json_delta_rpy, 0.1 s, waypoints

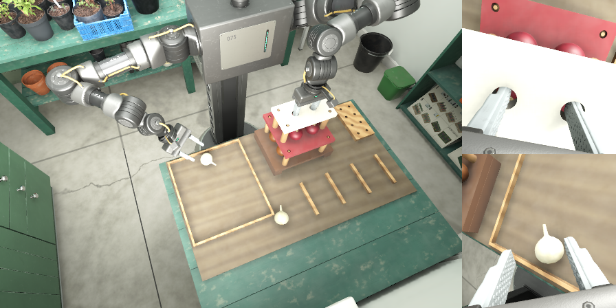R 375 -302 137, 29 58 -76, 54 -76 -37, 58. L 428 108 261, 0 0 -100, 1 -100 0, 62. Base. Camera 910 -359 1068, -45 17 -88, 36 93 0

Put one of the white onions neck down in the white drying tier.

{"right": {"position": {"x": -10.6, "y": 1.7, "z": -17.9}, "rotation": {"roll": 0.1, "pitch": 0.0, "yaw": 0.0}}, "left": {"position": {"x": -0.4, "y": 1.2, "z": 24.1}, "rotation": {"roll": 0.1, "pitch": 0.0, "yaw": 0.4}}}
